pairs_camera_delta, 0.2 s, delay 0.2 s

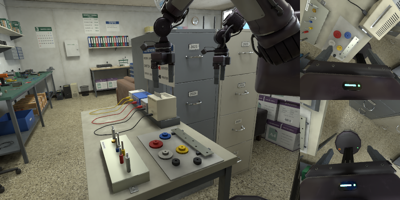R 358 -104 866, 6 96 27, 57 -26 78, 110. L 59 -75 697, 6 96 27, 57 -26 78, 110. Base. Camera 372, -5 -96 -27

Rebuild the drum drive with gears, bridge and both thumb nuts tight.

R: position x=+0 y=+0 z=+1 | L: position x=-2 y=+23 z=-21 rotation rx=+0.2 ry=+4.6 rz=+1.2 grip=-40 | base forward=+0 left=+0 turn_left=+0.0
